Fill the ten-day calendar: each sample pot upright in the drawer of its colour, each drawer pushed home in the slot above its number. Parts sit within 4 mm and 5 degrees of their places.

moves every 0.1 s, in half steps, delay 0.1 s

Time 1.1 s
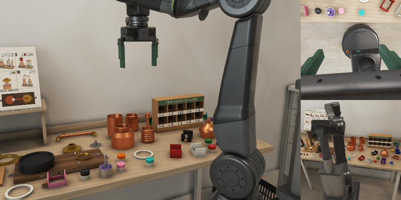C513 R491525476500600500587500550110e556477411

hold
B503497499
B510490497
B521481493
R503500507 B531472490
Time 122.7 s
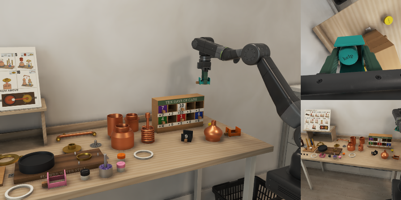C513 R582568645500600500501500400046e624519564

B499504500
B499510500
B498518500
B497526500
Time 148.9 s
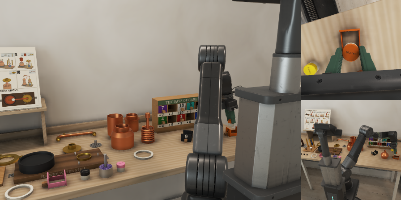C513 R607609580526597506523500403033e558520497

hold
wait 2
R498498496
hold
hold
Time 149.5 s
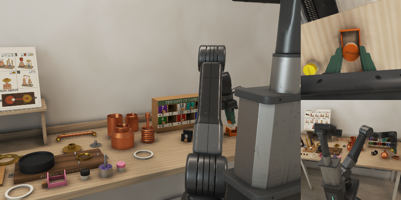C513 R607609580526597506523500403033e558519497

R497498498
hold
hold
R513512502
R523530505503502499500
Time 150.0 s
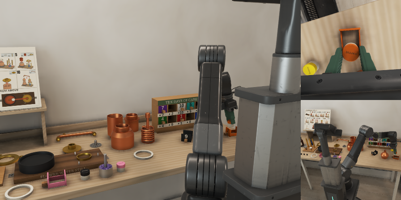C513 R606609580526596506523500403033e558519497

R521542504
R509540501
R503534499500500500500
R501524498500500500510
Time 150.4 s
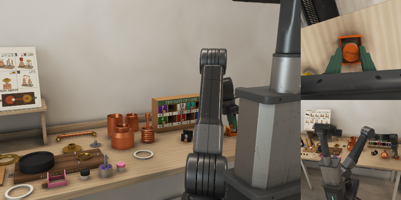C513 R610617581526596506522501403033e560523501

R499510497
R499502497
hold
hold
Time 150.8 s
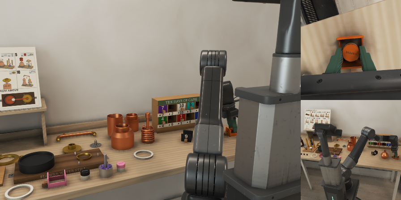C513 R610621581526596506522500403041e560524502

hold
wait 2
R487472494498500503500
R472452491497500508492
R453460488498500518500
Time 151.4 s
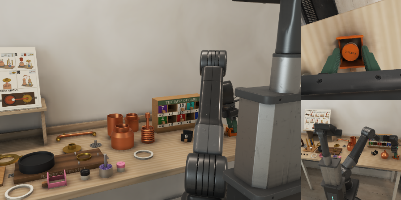C513 R609619581525597505522500403043e560524501

R442490483495500526487
R457526486494500520500
R481550492497500512491
R497556498
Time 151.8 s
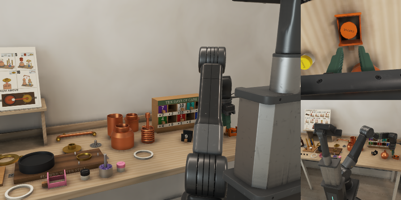C513 R600616578511599503522500403030e559521499

R503542499
R501520498
R502506497
hold
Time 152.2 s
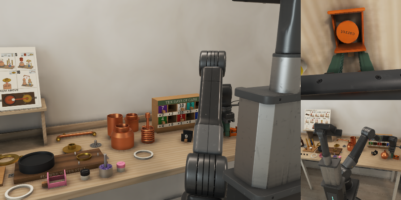C513 R600626579509600502522500402028e560525502

R499498497500500500472
hold
hold
hold
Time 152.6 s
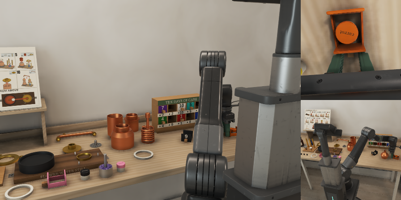C513 R600626578509600502522500402018e560525502

hold
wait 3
R497462498500490500500
R494426498500480500500
R489400495500464500500
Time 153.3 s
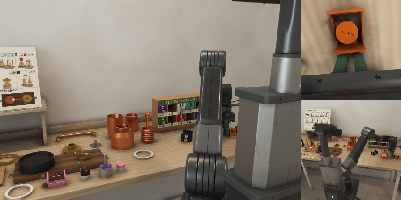C513 R600624578509600502525500403013e560524501

R482396495500450500500
R470400495500440500500
R458412494500436500500
R441432492500434500500
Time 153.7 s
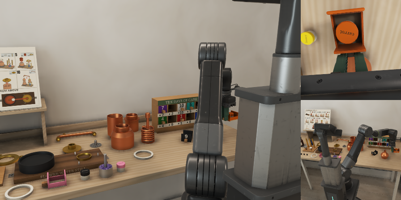C513 R596603578507600505556500417013e557516494

R427450491500434500500
R420470491500432500500
R417484488500432500500
R412494488500434500500
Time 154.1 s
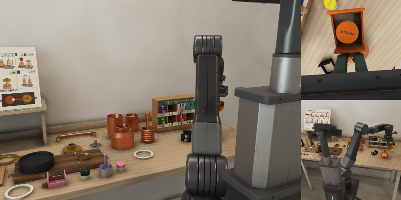C513 R581592576504600508589500454013e550510487

R409498489500434500500
R405504488500434500500
R402508489500436500500
R400518489500440500500
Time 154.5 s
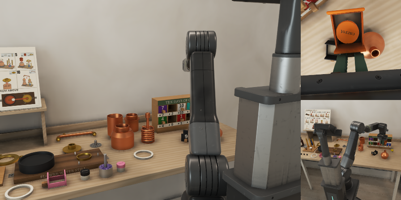C513 R562592574500600509600500501013e543507482

R403524491500448500500
R421524503502464501500
R445518514501482503500
R472508513499494502500
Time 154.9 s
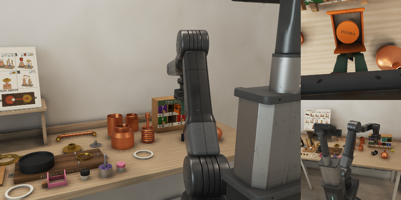C513 R542596574497600509593499538013e536507482

R492502504500498500500
hold
hold
hold
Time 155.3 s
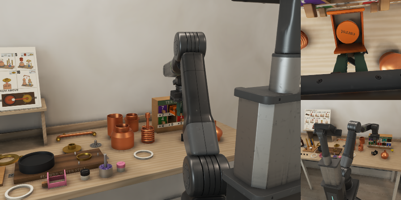C513 R539598576497600508591500541013e535508484

hold
hold
R501498498
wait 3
R496498507
R490498515
R490498519
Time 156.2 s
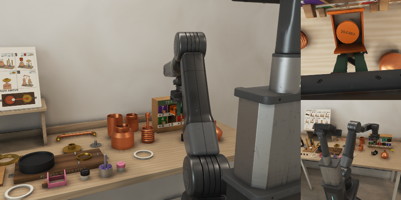C513 R539598576497600508591500541013e535508484

R490498519
R489498521
R487498523
R488498526
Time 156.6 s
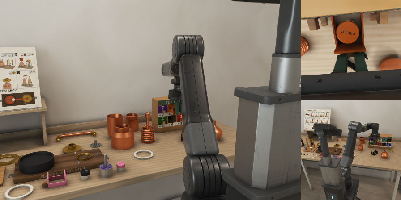C513 R537598581497600508591500541013e534511488

R487498527
R486498529
R486500529
R486498529
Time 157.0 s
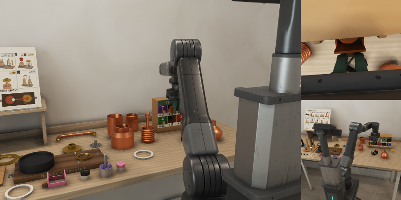C513 R534598587497600508591500541013e532515494

R487498527
R490498522
R492500516502500501511
R495498508
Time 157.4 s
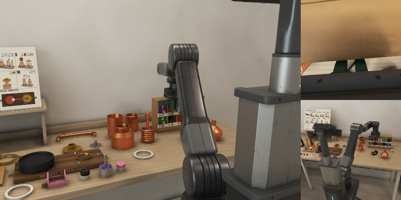C513 R532598592497600508591500541013e531518497

hold
hold
hold
hold
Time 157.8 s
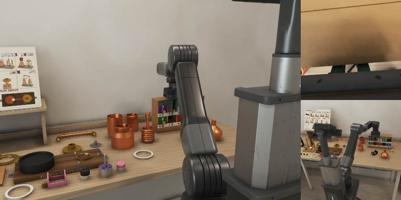C513 R531598593496600508591500541024e531519498

hold
hold
R510492466502498501503
R518488433503492502508
R511490402506482502500
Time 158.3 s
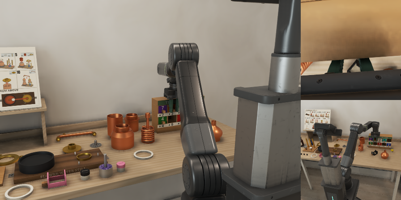C513 R532597589496600509591500542032e531517496

R497504388506474502505
R482510381507468504500
R475512381508464505504
R466514384509460508500
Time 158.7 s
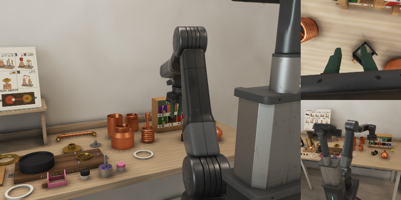C513 R531598566491599513581500559041e534504476

R457514386508458510505
R453514390508456510500
R447514391508454510505
R443514393507452512500
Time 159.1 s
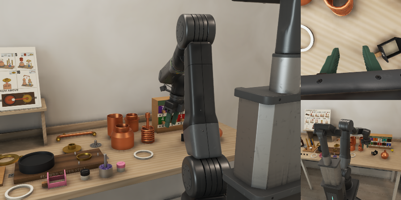C513 R522601542480597515558499582051e535496457

R440514394506452513500
R435514398505454515500
R432514400503454514500
R427514404502454516500
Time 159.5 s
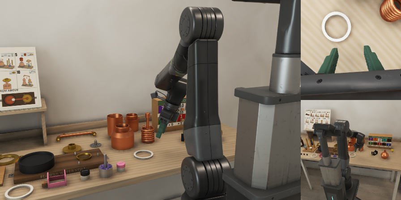C513 R509605520466594510527499596051e537492443

R422514408500456514500
R418514413498458513500
R414514415498460513500
R413514421498466511500
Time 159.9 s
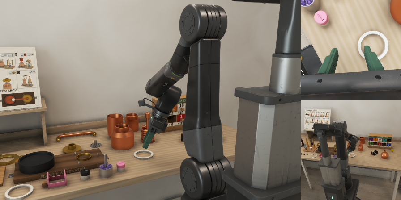C513 R493608500456590498495499600051e537491436

R416512428497472508500
R427510443497480508500
R446506458498486506500
R471504479
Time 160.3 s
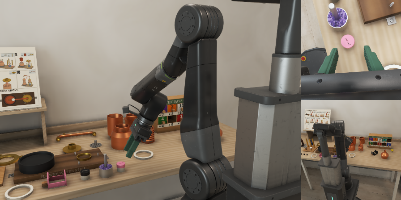C513 R476611486452587489477499597051e534491435

hold
hold
hold
hold
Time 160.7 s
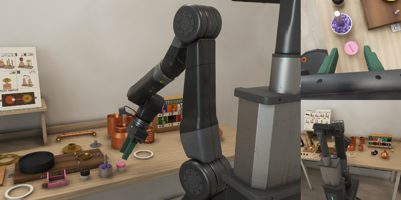C513 R474611485452587488475499597051e533492436

hold
R501500503
hold
hold
hold
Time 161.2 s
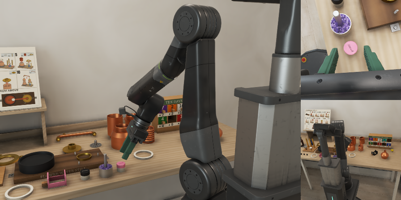C513 R474611485452587488475500597051e533492436

R492522497500498500500
R484546495500498500497
R486550496
R492536497
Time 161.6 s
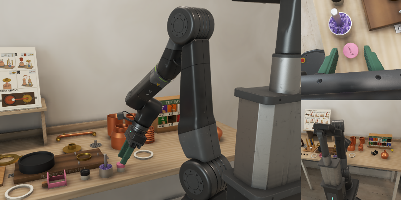C513 R472618484452587487474500597051e529492440

R498518499
hold
hold
R500498500500500500480
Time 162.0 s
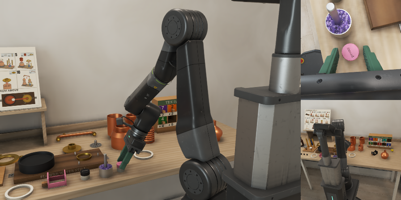C513 R472621484452587487474500597048e526494444

hold
hold
hold
R501500498500500500495
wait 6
R494470513499514502500
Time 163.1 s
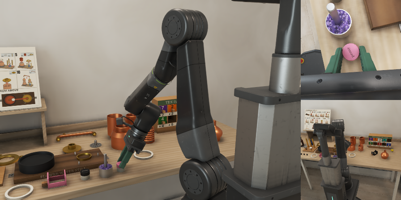C513 R471621484452587487474500597033e526494444

R484442532500528500500
R474434555500548500500
R466446571500566500500
R457458562500570500500
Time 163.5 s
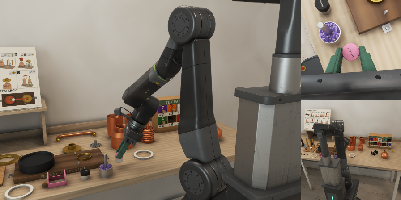C513 R468612491450587497494500600033e530492438

R450468544500566500500
R447476523502558501500
R450484508502554501500
R452490497500550500500
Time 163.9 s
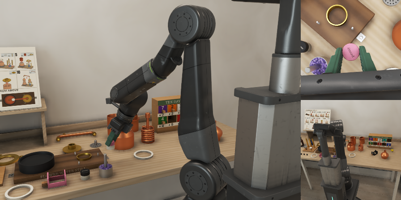C513 R458604501455587520540500591033e529492435

R454492494499548502500
R454494489501550503500
R456494488501552503500
R449496483500560500500
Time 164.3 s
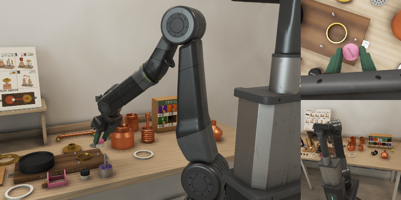C513 R448603499465587535570500571033e523493435

R441496480500570500500
R436496477502576501500
R437498473501576503500
R439500469499576502500
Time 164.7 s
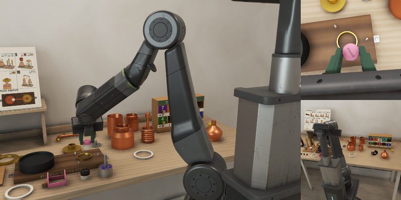C513 R436602495486587548595499530033e509496435

R441500466499578502500
R443502460500578500500
R444504454500576500500
R451508444500576500500
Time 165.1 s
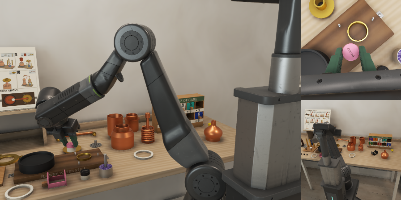C513 R422602488513587548596500473033e489505434

R458510432500576500500
R473512420500576500500
R490516410500574500500
R505518415500562500500
